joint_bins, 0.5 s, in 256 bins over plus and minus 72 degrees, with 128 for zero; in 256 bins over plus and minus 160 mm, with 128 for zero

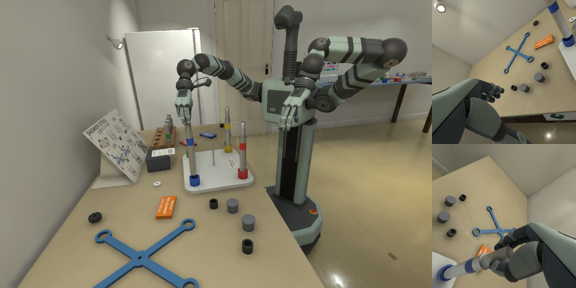R joints 123 -1 42 34 36 -53 -59, 676 -58 299, -1 0 -100, 79 62 -1, 14, tips 12 25 104, 20 51 105, 5 52 105, -9 36 47. L joints 154 47 57 115 71 -11 -25, 473 236 294, 0 0 -100, -100 0 0, 81, tips 13 10 103, 18 -89 104, 3 -89 105, -11 -90 102. Torso joints 593. Base. Camera 1112 551 521, -63 -67 -40, -71 70 -5

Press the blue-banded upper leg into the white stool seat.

128 128 128 128 128 128 128 2 128 128 128 128 128 128 128 128 128 128 128 128 128 128 128 128 128 128 128 255 128 128 128 128 128 128 128 128 128 128 128 128 128 128 128 128
